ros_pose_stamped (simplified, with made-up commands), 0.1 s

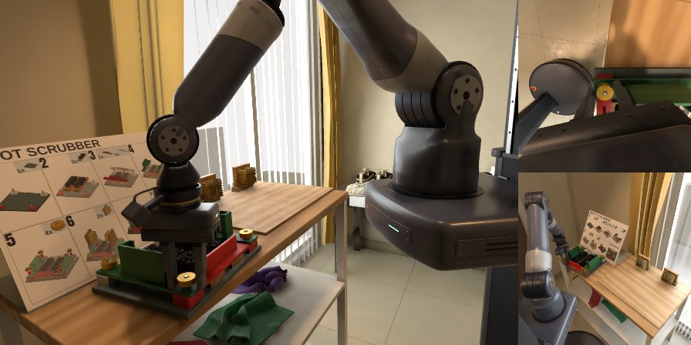R 523 115 52, 1 0 -100, 98 -20 1, 36. Base. Camera 417 587 314, -4 -98 -20, -100 5 -6
pose: {position: {x: 0.5227, y: 0.1153, z: 0.0523}, orientation: {x: 0.776, y: 0.631, z: 0.006, w: 0.003}}
gripper: {position: 0.0358}
base: {forward: 0.0000, left: 0.0000, turn_left: 0.000}

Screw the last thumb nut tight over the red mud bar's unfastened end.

pose: {position: {x: 0.5226, y: 0.1151, z: 0.0524}, orientation: {x: 0.602, y: 0.799, z: 0.005, w: 0.002}}
base: {forward: 0.0000, left: 0.0001, turn_left: 0.000}
